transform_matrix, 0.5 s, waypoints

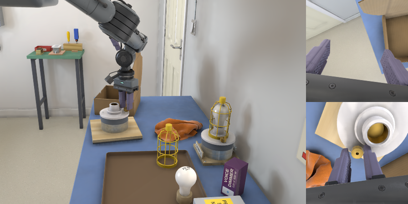R 340 72 118, 0 0 -100, -78 62 0, 26. L 325 523 309, 43 9 -90, -48 -82 -31, 94. Base. Camera 336 -1039 549, 10 93 -35, 100 -10 3
right matrix: -0.621 -0.784 0.003 0.340 -0.784 0.621 0.001 0.072 -0.002 -0.002 -1.000 0.118; gripper: 0.026
left matrix: 0.769 -0.475 0.428 0.325 -0.559 -0.825 0.087 0.523 0.312 -0.306 -0.900 0.309; gripper: 0.094
base: 0.000 0.000 0.000

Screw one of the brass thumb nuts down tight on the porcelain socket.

right matrix: -0.490 -0.872 0.001 0.340 -0.872 0.490 -0.006 0.072 0.005 -0.004 -1.000 0.116; gripper: 0.011
left matrix: 0.769 -0.475 0.428 0.325 -0.558 -0.825 0.087 0.523 0.312 -0.306 -0.900 0.309
